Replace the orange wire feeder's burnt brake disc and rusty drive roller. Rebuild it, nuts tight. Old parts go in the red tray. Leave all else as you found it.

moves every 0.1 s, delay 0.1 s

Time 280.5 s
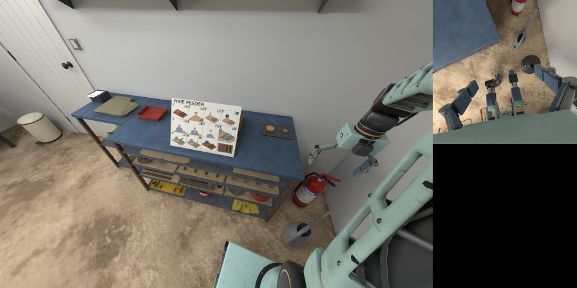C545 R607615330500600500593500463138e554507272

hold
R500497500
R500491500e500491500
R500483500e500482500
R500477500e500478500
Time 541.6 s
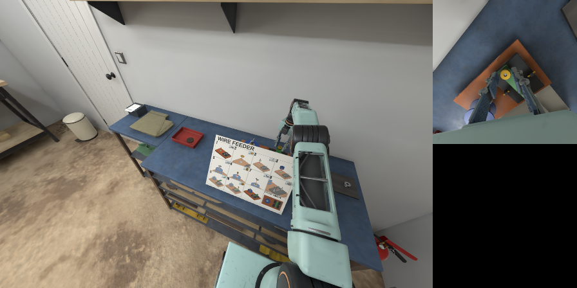C545 R599665407500600500545500411037e566576328

R500500500500555500500
R500500500500555500500
R500501500500555500500
R500500501500555500500
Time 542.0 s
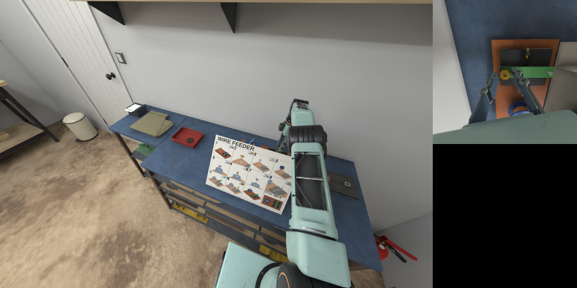C545 R599665407500600500474500403037e565576329

R500499500500555500500
R500500500500555500500e492502501
R499500500500555500500
R499500500500551500500
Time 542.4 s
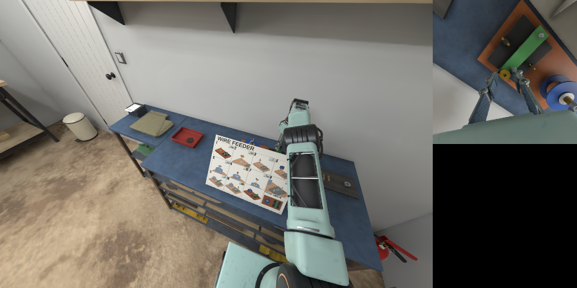C545 R599665407500600500411500455037e563577329

R501500500500540500500
R501501500500526500500
R500501500500513500500
hold
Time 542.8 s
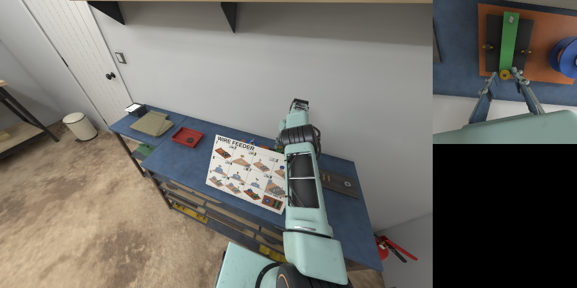C545 R599665407500600500400500508037e562578330

hold
hold
R500500500500500500463
hold
hold
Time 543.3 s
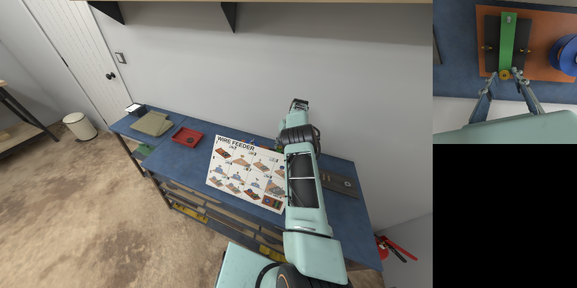C545 R599665407500600500400500508035e562578330

hold
hold
hold
R499500500500498500500
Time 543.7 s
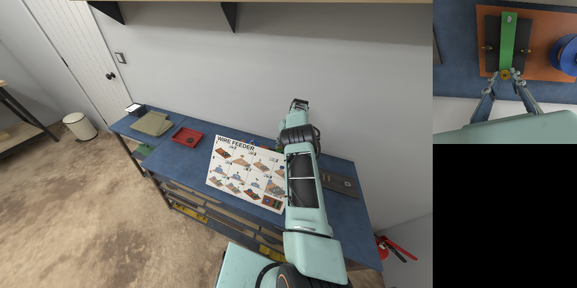C545 R599665407500600500400500508026e562578330

R499500500500491500500
R499500500500481500500
R499499500500465500500
R499499500500452500500
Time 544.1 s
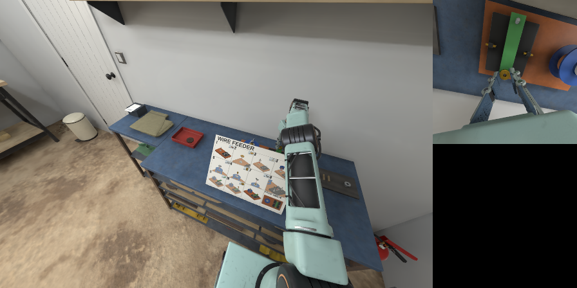C545 R599665407500600500401500486026e562578330

R500499500500446500500
R500499500500445500500
R500499501500445500500
R500499501500446500500
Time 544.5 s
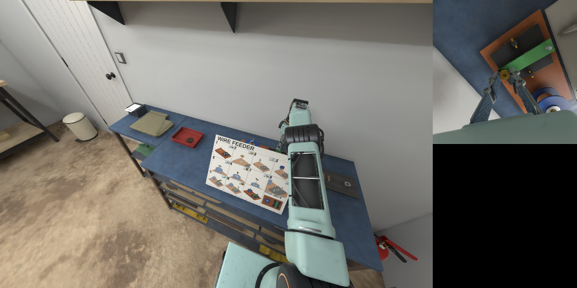C545 R599665407500600500442500418026e563577329

R500499501500446500500
R500499501500446500500
R500499501500445500500
R500499501500446500500
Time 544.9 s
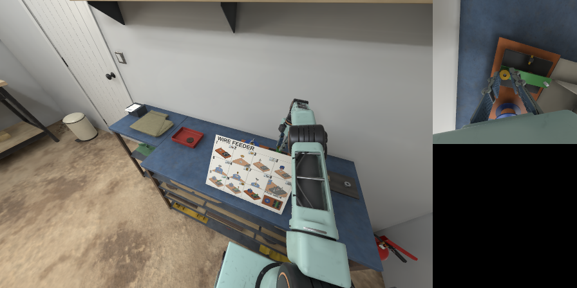C545 R599665407500600500531500405026e565576328

R500499501500445500500
R500499501500444500500
R500499501500446500500
R500499501500446500500
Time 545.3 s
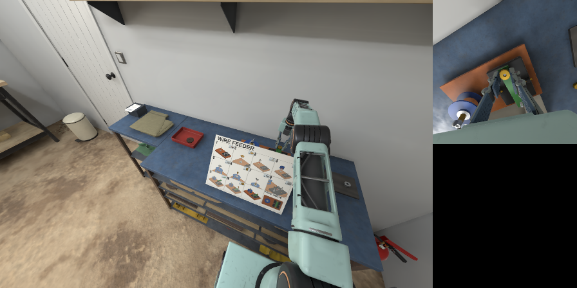C545 R599665407500600499592500460026e567575328

R500499502501445500500
R500499502501445500500
R500499502501445500500
R500499502501446500500
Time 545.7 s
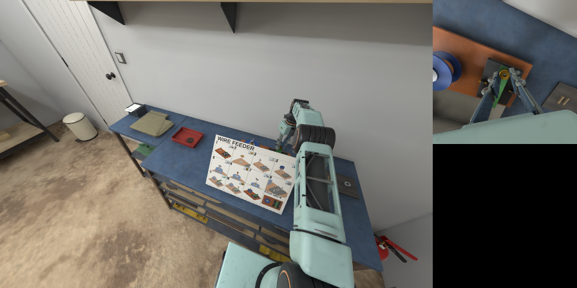C545 R599665407500600499591500541026e569575327

R500499502501445500500
R500499501501445500500
R500499501501446500500
R500499501501445499500
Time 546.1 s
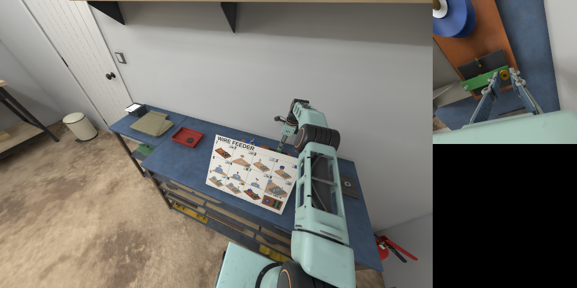C545 R599665407500600499531501595026e571575326

R500499501501445499500
R500499501500446500500
R500499501500446500500
R500499501500447500500
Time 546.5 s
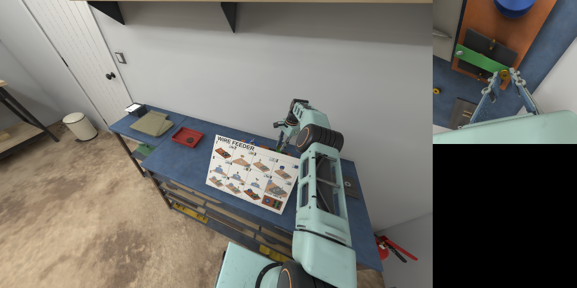C545 R599665407500600499460501592026e573575326

R500499501500458500500
R500499500500472500500
R500499500500487500500
R500499500500496500500
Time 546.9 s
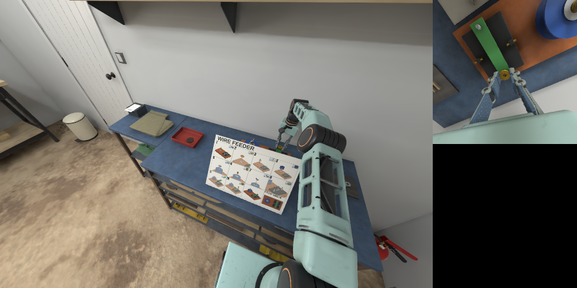C545 R598665407500600500418500557026e574576325

hold
hold
R500499500500501500511
hold
hold
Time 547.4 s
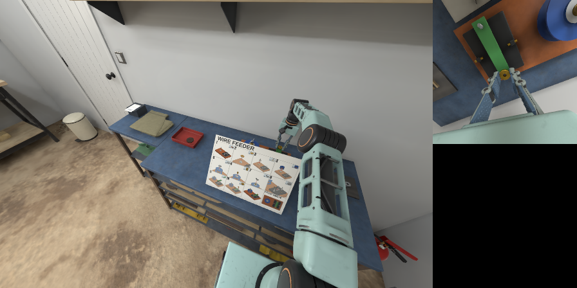C545 R599664407500600500418500557028e574576325

hold
R500501500500507500500
R500501500500521500500
R500500500500536500500
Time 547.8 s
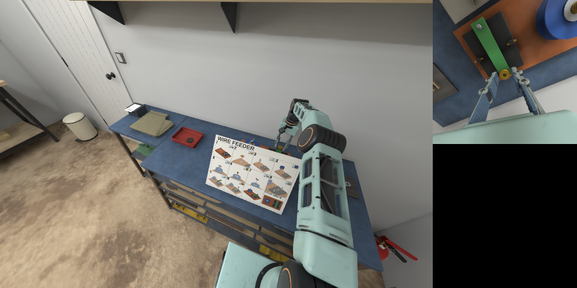C545 R599664407500600500420500560037e574576325

R500500500500547500500e493498501
R500500500500553500500
R500500500500554500500
R500500500500555500500
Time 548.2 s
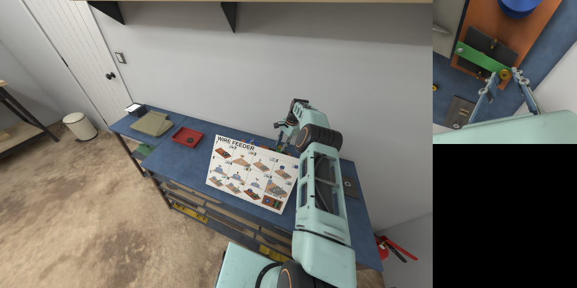C545 R599664407500600500475500597037e572575326

R500500500500555500500
R500500500500555500500
R500500500501554501500
R500500500501555501500
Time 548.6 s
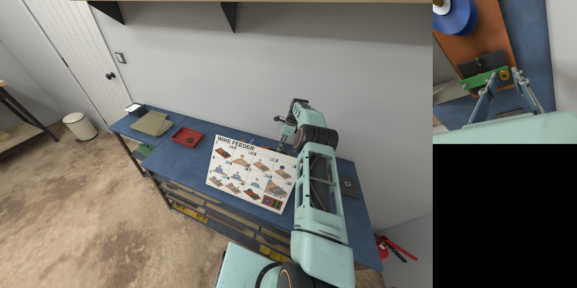C545 R599664407500600500563500578037e570575327

R500499499500555500500
R500500500499550500500
R499500500500542500500
R500501500500528500500
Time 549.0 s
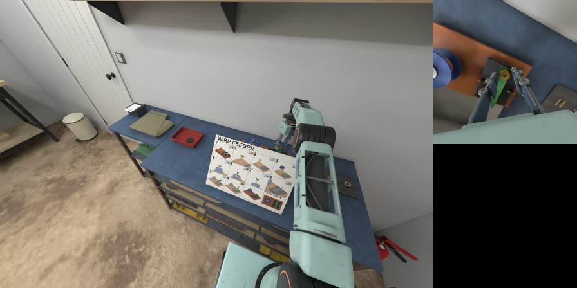C545 R599664407500600500599500511037e568575327

R500499500500513500500
hold
hold
hold
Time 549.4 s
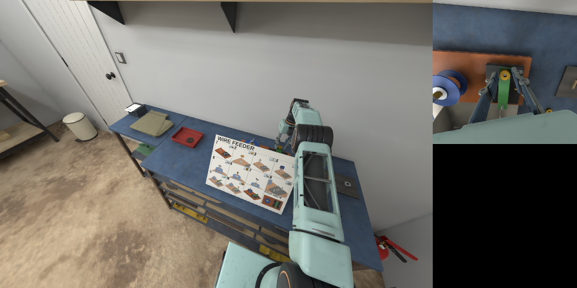C545 R599664407500600500600500492037e568575327

R500500500500500500463
hold
hold
hold
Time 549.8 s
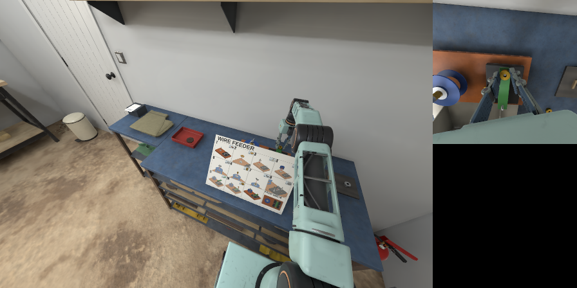C545 R599664407500600500600500492026e568575327

hold
hold
R500500500500492500500
R500500500500478500500
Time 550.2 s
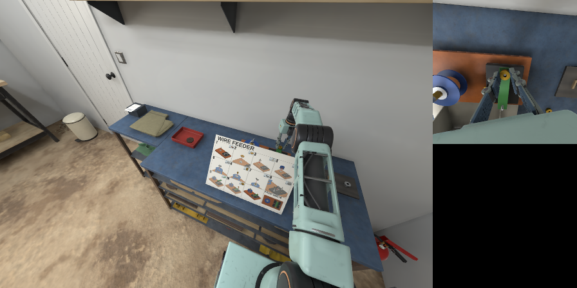C545 R599664407500600500600500494026e568575327

R500500500500464500500
R500500500500452500500
R500500500500447500500
R501500500500446500500
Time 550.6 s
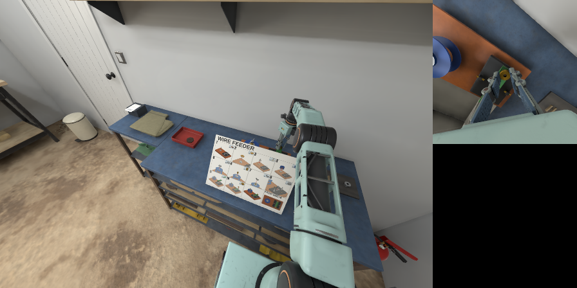C545 R598664407500600500581500559026e570574327

R501500500500444500500
R501500500500446499500
R501500500500446499500
R501500501500445500500
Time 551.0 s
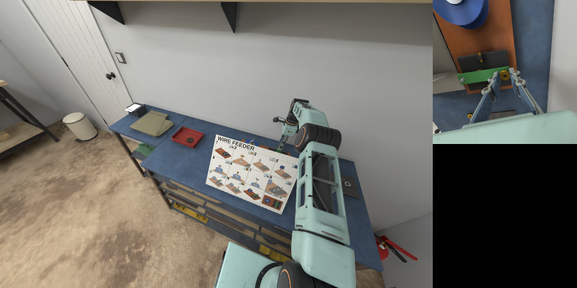C545 R598664407500600500520500598026e571574326

R502500501500445500500
R502500501500446499500
R502500501501450499500
R502500501501458499500
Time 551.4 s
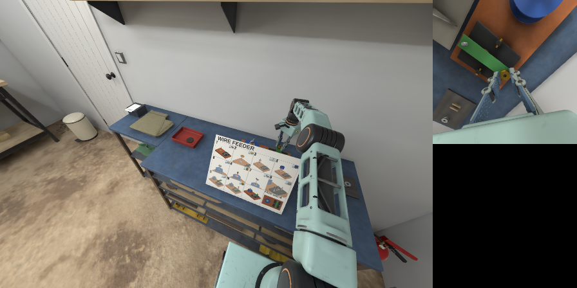C545 R598664407500600499442500581026e573575326

R502500502500471499500
R501500502500486500500
hold
hold
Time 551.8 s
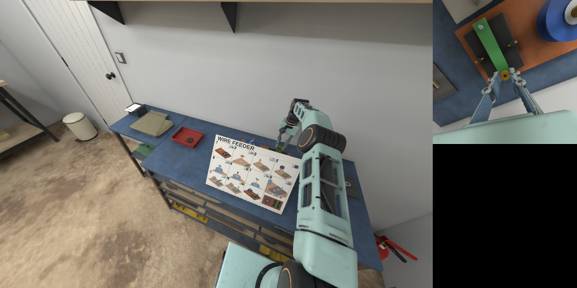C545 R598664407500600499417500556026e574576325

R501500502501501499511
hold
hold
hold
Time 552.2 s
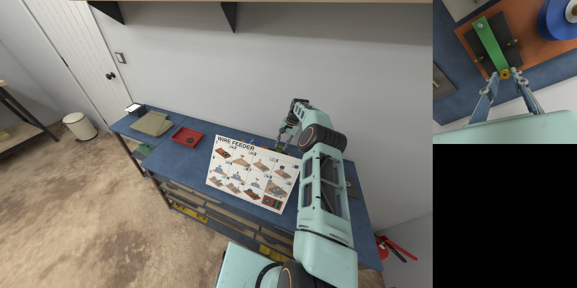C545 R599664407500600500417500556037e574575325

R500500500500502500500
R500500500500509500500
R500500500500519501500
R499500500500535501500
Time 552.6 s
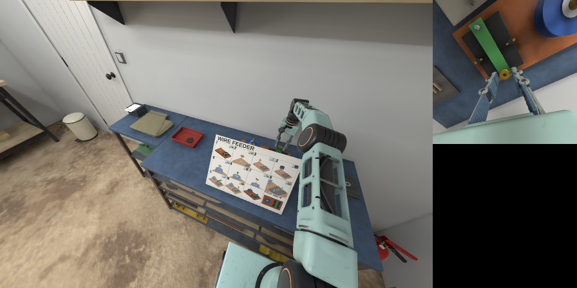C545 R599664407500600500427500568037e574575325

R500500500500548500500
R500500500500554500500
R500500500500554500500
R500500500500554500500
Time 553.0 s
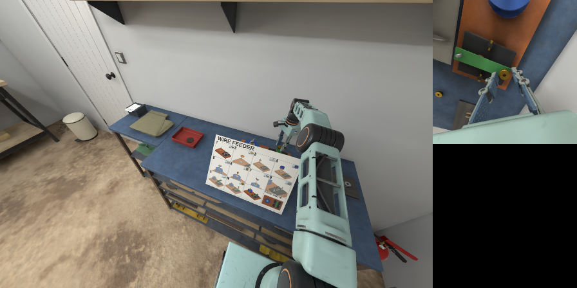C545 R599664407500600500485500599037e573575326

R499500500500556500500e492499503
R500500500500555501500
R500500500500554501500
R500500499500554500500
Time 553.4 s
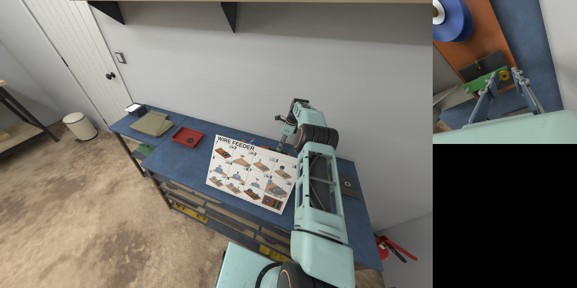C545 R599664407500600500572500570037e570575327

R500500500500554500500
R499500500500555500500
R500501500500554501500
R500500500500554501500
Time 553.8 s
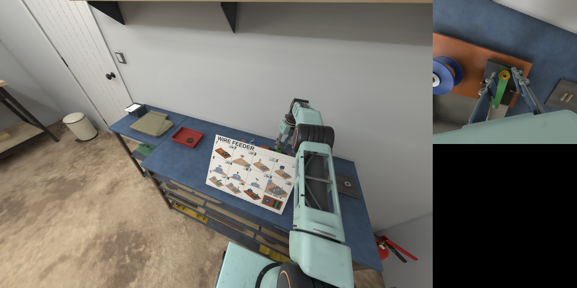C545 R599664407500600500600500494037e568575327

R500500500500554500500
R500500500500556500500
R500500500500555500500
R500500500500555501500
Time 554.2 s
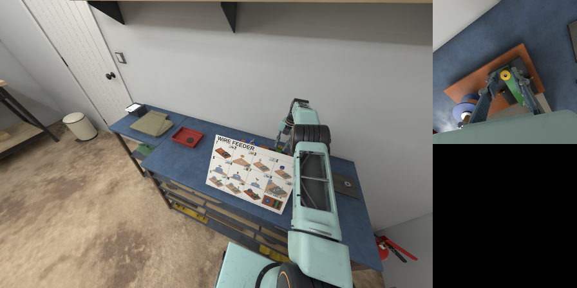C545 R599664407500600500563500422037e566575328

R499500500500555501500
R500500500500554500500
R500501500500555500500
R500501500500555500500
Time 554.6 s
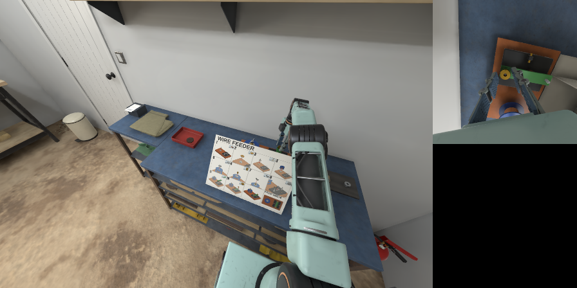C545 R599664407500600500495500400037e565575328

R500500500500555500500
R500500500500555500500
R500500500500555500500
R500500500500554500500
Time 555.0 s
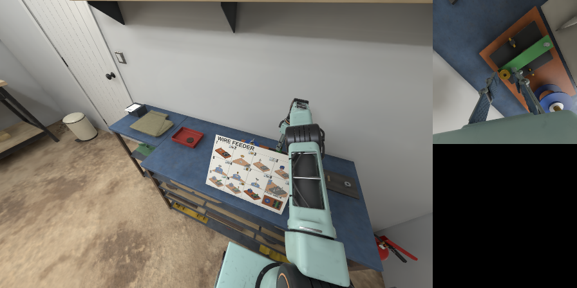C545 R599664407500600500422500438037e564576329

R500500500500551500500
R500500500500541500500
R500500500500527500500
R500500500500513500500
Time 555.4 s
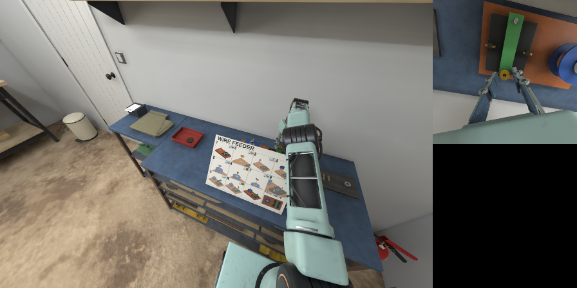C545 R599664407500600500400500500037e562577329

R500500500500504500500
hold
hold
R500500500501500500463
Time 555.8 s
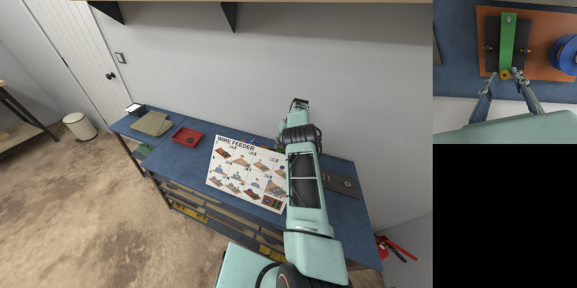C545 R599664407500600500400500508037e562577329

hold
R499500500
hold
hold
